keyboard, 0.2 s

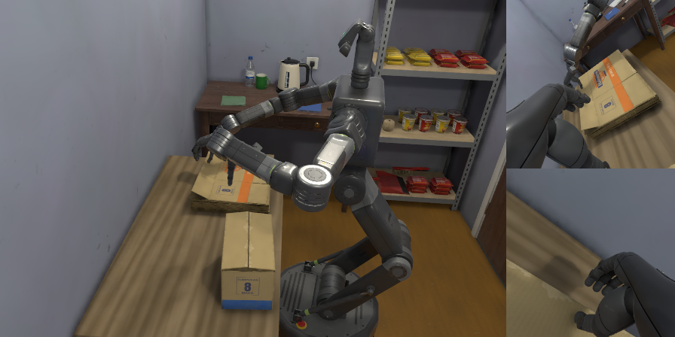R -206 956 1709, -13 99 2, -98 -13 12, 39, tips 16 20 125, 21 74 125, 4 74 125, -13 75 122, -28 77 109. L -54 725 1221, 1 98 19, -4 19 -98, 96, tips 16 12 123, 21 -105 124, 4 -107 126, -13 -107 121, -28 -104 103. Base. Camera 1042, 1 51 86, 100 -3 0

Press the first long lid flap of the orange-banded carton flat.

R> a5 r21 s30 L> a1
